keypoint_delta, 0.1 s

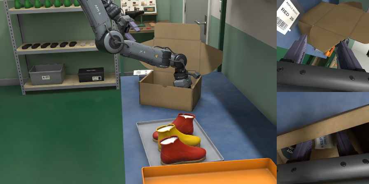R 219 627 1325, 24 96 -14, -52 0 -86, 52. L -32 372 1685, 58 53 -62, 36 -85 -39, 68. Base. Camera 653, -1 39 92, 100 4 0

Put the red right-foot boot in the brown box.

R496477504506499507496499490 B500500500
